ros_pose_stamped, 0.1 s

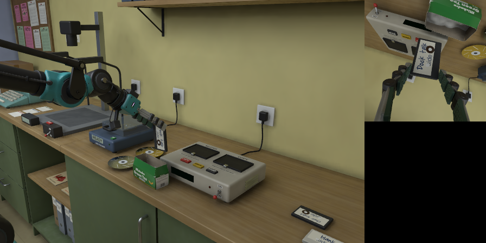R 607 351 218, 63 44 -64, -65 75 -13, 63. Camera 675 -673 555, 2 95 -30, 100 -2 0
pose: {position: {x: 0.6073, y: 0.3513, z: 0.2176}, orientation: {x: -0.342, y: 0.838, z: 0.091, w: 0.415}}
gripper: {position: 0.0628}

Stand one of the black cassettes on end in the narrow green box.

pose: {position: {x: 0.5840, y: 0.3589, z: 0.2046}, orientation: {x: -0.312, y: 0.846, z: 0.137, w: 0.411}}
gripper: {position: 0.0575}
